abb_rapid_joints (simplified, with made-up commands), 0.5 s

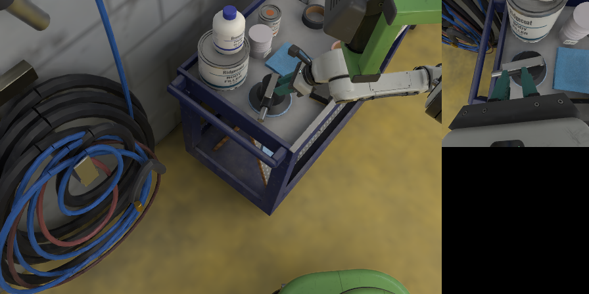R joints -130 -56 54 135 19 -64 -143, 668 242 860, 30 51 -81, 89 -46 5, 27. Torso joints 452. Camera -81 510 1915, 47 -6 -88, -8 -100 2
MoveAbsJ [-130.5,-56.4,54.0,134.8,19.4,-63.9,-143.2], v10, fine, tool0;
g_MoveTo 26.6;
Set_torso [452.2];

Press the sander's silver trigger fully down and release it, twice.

MoveAbsJ [-146.3,-54.2,71.1,127.9,40.6,-80.3,-151.2], v150, fine, tool0;
g_MoveTo 0.1;
